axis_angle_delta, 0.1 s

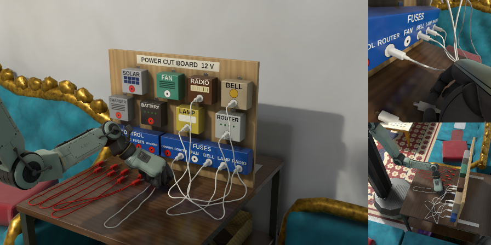R 690 -128 12, 38 2 -93, 12 -99 3, 0, tips 22 44 129, 26 69 131, 8 53 76, -14 51 68. Base. Camera -471 -949 694, 81 50 -31, 52 -85 -1

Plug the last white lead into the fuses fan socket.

position: -0.4 -0.1 3.6; thumb: 0.2 1.0 -0.5; index: 0.1 -1.1 -0.6; middle: 0.0 0.1 0.0; ring: 0.0 0.1 -0.1
base: 0.0 0.0 0.0
